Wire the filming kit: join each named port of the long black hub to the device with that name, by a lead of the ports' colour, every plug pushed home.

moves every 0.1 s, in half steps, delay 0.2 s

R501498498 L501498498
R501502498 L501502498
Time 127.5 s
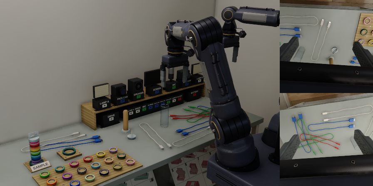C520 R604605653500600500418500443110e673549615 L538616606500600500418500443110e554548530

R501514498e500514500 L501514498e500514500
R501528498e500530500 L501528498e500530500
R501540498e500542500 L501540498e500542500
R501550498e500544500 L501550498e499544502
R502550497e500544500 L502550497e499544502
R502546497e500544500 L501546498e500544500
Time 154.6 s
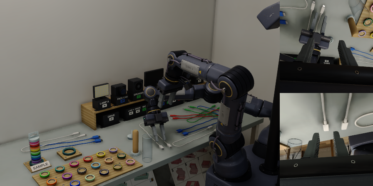C520 R526692614521582446593500537027e592641653 L528639603481595525421500439048e580586522

R505514493
hold
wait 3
R502502501
R502504501
R503504499
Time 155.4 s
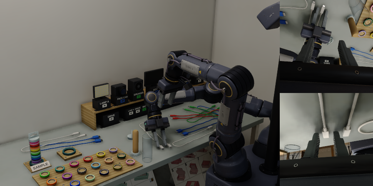C520 R527696613521582446593500537027e592642654 L528639603481595525421500439048e580586522

R503504499
R503504499
R503504499
R503498499
hold
hold
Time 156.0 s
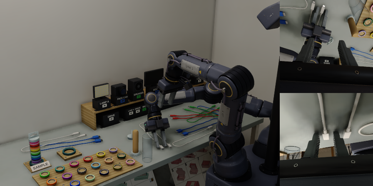C520 R527697613521582446593500537027e592642655 L528639603481595525421500439048e580586522

hold
hold
hold
R500498500502500501473
hold
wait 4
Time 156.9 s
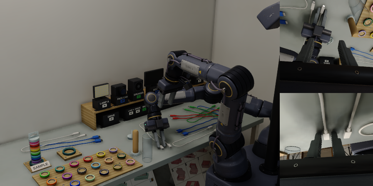C520 R527697613521582447593500537012e592642654 L528639603481595525421500439048e580586522

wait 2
R502484501
R502468504502504501500
R500448510508516503500
R496438519514532505500
R493440531519548504500
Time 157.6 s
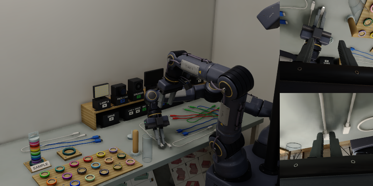C520 R526691614517584448595500532011e594637655 L528639603481595525421500439048e580586522

R490446539525558503500
R489452541527562499500
R489454541527562499500
R488458545525562495500
R489462551525566493500
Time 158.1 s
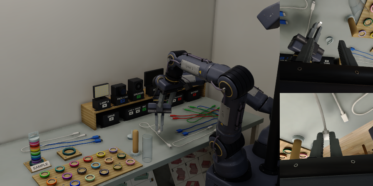C520 R523677624494593465598500482011e604619658 L528639603481595525421500439048e580586522

R491468555517568493500
R494478561512566494500
R495488570506568495500
R496494573502570497500
R499496572500570500500
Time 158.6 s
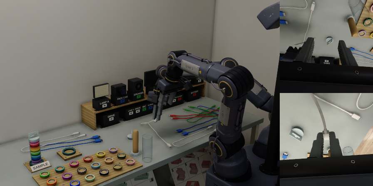C520 R521671639485598485571500429011e608611654 L528639603481595525421500439048e580586522

R499500572501568503500
R496502573499568504500
R493506573499568509500
R489512568498568513500e514496515
R487516564500566517500
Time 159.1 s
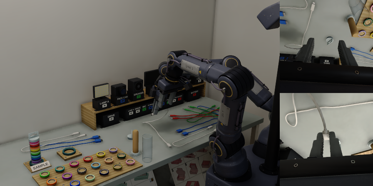C520 R519671658476597496516500401011e611609656 L528639603481595525421500439048e580586522

R484518562502566521500
R481520562506566523500
R482522561508564523500
R483522559511564522500
R481526562514564522500
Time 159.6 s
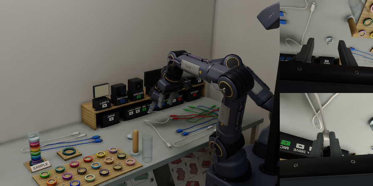C520 R514677675463591518458500409011e612607655 L528639603481595525421500439048e580587522

R476530566515560520500
R469536566513544514500
R466540559507528507500
R474536545505514503500
R481524531
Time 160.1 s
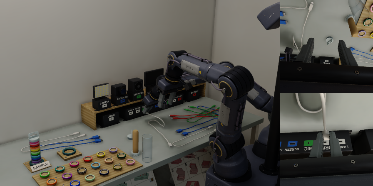C520 R507686691465583543423500437012e601616648 L528639603481595525421500439048e580587522

R493508514
hold
hold
hold
hold
R499496502
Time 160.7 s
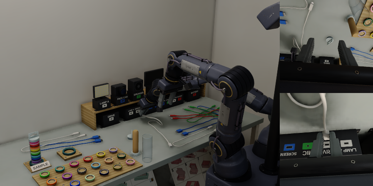C520 R504689696465582545421500438012e598622650 L528639603481595525421500439048e580587522

R498494506
R497496508499502502500
R497494508
R497496508
R496494509
R496496509
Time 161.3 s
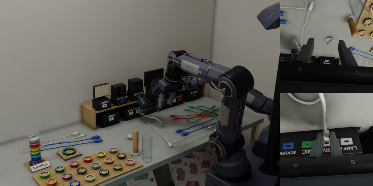C520 R503688697465582545421499439011e598624650 L528639603481595525421500439048e580587522

R496496509
R497498508
R497498508
R496498509
R495498511
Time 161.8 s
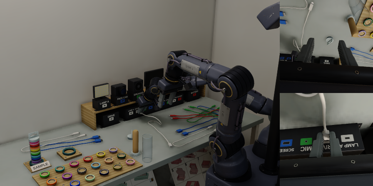C520 R501688699465582545421500439011e596627651 L528639603481595525421500439048e580587522

R493498514
R489500516
R486500520
R486500520
R486500520
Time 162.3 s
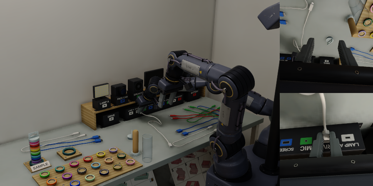C520 R501688700467583544420500440011e595631652 L529639603481595525421500439048e580586522

hold
hold
R493500510
R495500507
R501500503
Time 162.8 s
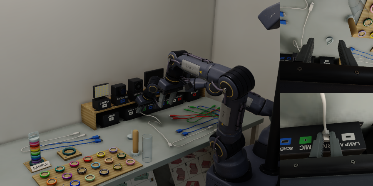C520 R500688701466583544420500439011e595632652 L528639603481595525421500439048e580586522

R503500499
hold
R501498498
hold
hold
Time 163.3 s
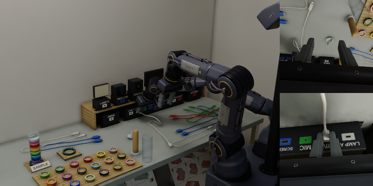C520 R501688701465582545421500439011e596629652 L528639603481595525421500439048e580586522

R503498499502500501513
hold
hold
hold
hold
hold
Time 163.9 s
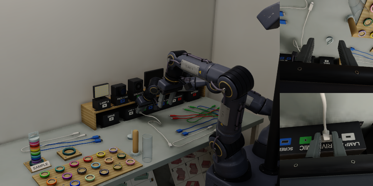C520 R501688701465582546421500439024e596629652 L528639603481595525421500439048e580587522

R506494495 L503502502500496500489
R512484486 L504508505497488498500
R524468475 L506518512493474495500
R543454466498500499500 L510528521493460493500
R563446466497500498500 L513532531494446491500
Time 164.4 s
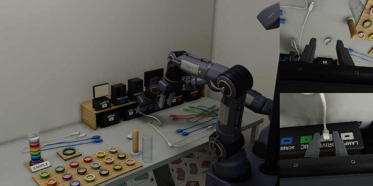C520 R503685698465582546421500439024e598623650 L528641604481596521427500432037e579585524

R579442470495500497500 L515530537494436491500
R594448480495500497500 L518522544496432495500
R606452491493500495500 L520514548498430499500
R616456498492500494500 L521514544502430501500
R616458500493500493500 L516524533501430506500
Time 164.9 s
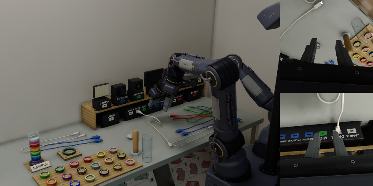C520 R524672692466584543421499439024e616599648 L532648614479598505474500403037e569582538

R619458500493500493500 L514540522502428508500
R616458500493500493500 L511552512499430512500
R618456501493500493500 L508560506496430512500
R618456501493500493500 L507562505496428512500
R619458500490500493500 L509564504495428511500
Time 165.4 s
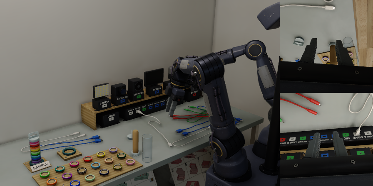C520 R553661691471588537421500439024e642585649 L535659620473596489535500406037e561582552

R616458500490500493500 L509562504492432512500
R618458501493502493500 L508562506490430510500
R616458500493500493500 L508560506492430509500
R615458499493500493500 L510558507490434508500
R615456499493500493500 L511554505491440506500
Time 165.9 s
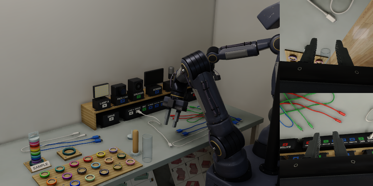C520 R584650692475592531421500439024e670580646 L536676622479592466584500446037e552585572

R609458500493500493500 L507542505492452504500
R603462498493500493500 L505530503494466501500
R583468499 L504518501497480501500
R559478499495502497500
R534486499
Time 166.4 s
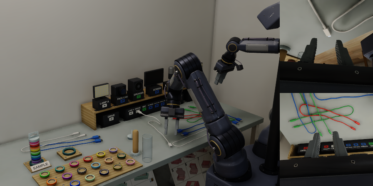C520 R610641691480594526421500438024e692582640 L538686623492588454598500482037e549591585

hold
hold
hold
hold
hold
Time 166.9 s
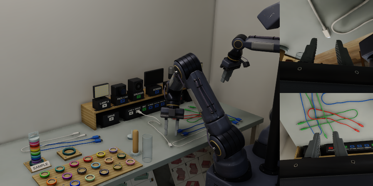C520 R614639692481595524421500439024e694582639 L538686623492588454598500482037e549590585

hold
R499498497 L499500497
hold
R499500497
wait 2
R501498498 L497508493
L493518485
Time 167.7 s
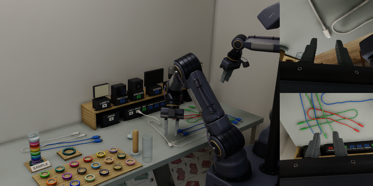C520 R614639691481595525421500439024e694582639 L538687623492588454598500482037e549590585

L492532480
L492540480
L494540484
L497530491
L499516494
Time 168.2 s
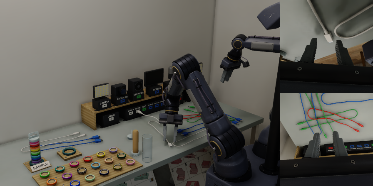C520 R614639691481595524421500439024e694582639 L536695619492588454598500482037e547592587

hold
L499504497500500500463
hold
hold
hold
hold
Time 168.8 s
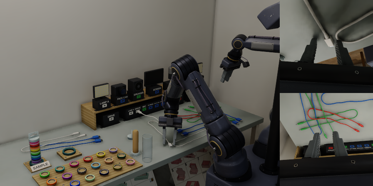C520 R614639691481595524421500439024e694582639 L536696619492588454598499482037e546593587

hold
hold
hold
hold
hold
hold
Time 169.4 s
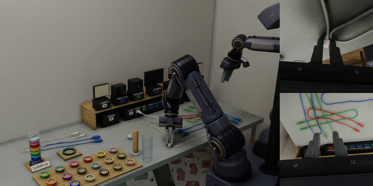C520 R614639691481595524421500439024e694582639 L536696618493588453598499482012e546593587

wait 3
L497490498
L493470500501504503500
L485446507501518503500
L474426516500536500500
L459426525500554500500
L447430531500566500500
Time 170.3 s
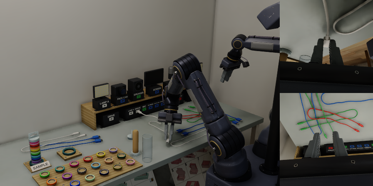C520 R614639691481595525421500439024e694582639 L533687620486588455595500470012e549590583

L443440533499570502500e501492474
L441446537499572502500
L438462540499570502500
L432472545500572500500
L428484548500572500500
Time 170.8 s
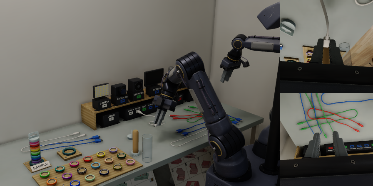C520 R614639691481595525421500439024e694582639 L518672630462588471560500420012e550587576

L423492549502574501500
L425498548502572501500
L427500549500570500500
L429504550500572500500
L429510550502572501500
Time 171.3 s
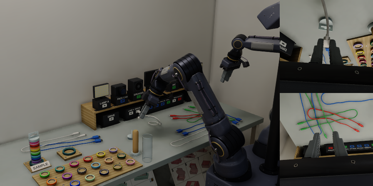C520 R614639691481595525421500439024e694582639 L498670643453588500499500400012e545589573

L434518547502572501500e452530491
L435528548500572500500e443542495
L435538548500570500500e434556501
L436546550502564501500
L441550554502548501500
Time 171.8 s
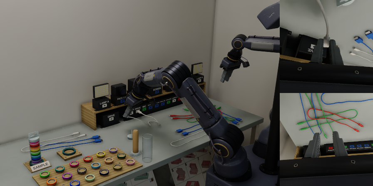C520 R614639691481595525421500439024e694582639 L480676656462588528439500421012e533598572

L451550554502530501500
L466538542500516500500
L478526528
L491510516
hold
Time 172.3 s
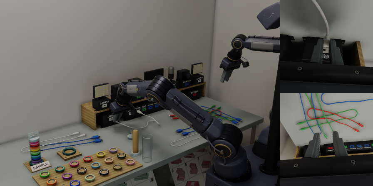C520 R614639691481595525421500439024e694582639 L468687668471588538421500439012e521614579

L501498498
hold
hold
L501500503502500501500
L500500507
L499500509503500502500
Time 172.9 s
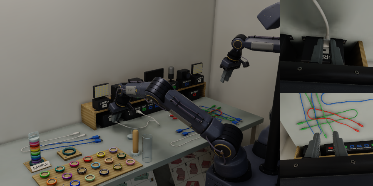C520 R614639691481595525421500439024e694582639 L468687669471588538421500439012e520614580

L499500509
L497500508502500504500
L497498508
L497498508502500501500
L496500509
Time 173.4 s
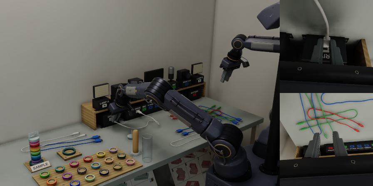C520 R614639691481595525421500439024e694582639 L467688671469586539421499439012e520615581

L494500508
L494500508
L492500512
L490500515
L490500515
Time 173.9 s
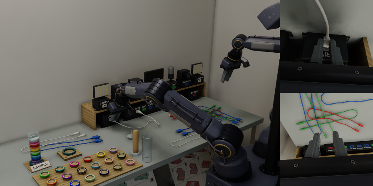C520 R614639691481595525421500439024e694582639 L466688673469587539421500439012e520617583

L487500518
L486500520
L486502520
hold
L499502502500500500500
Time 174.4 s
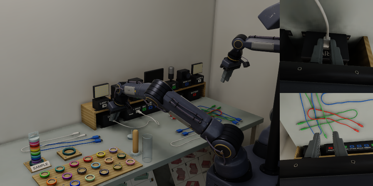C520 R614639691481595525421500439024e694582639 L465688673470588537421500439012e520619585

hold
hold
hold
hold
hold
L498502506
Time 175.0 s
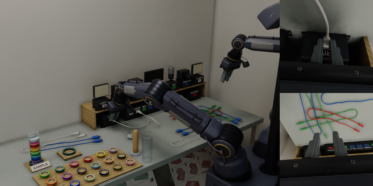C520 R614639691481595525421500439024e694582639 L465688673471588537421499439012e520618585

L497502508
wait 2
L498502503
L500502500
L504502498
L505502496
hold
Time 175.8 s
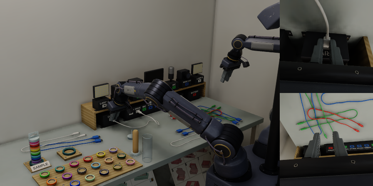C520 R614639691481595525421500439024e694582639 L465688673471588537421499439012e520618585

hold
L501498498500500500500
hold
hold
hold
L501498498500500500513
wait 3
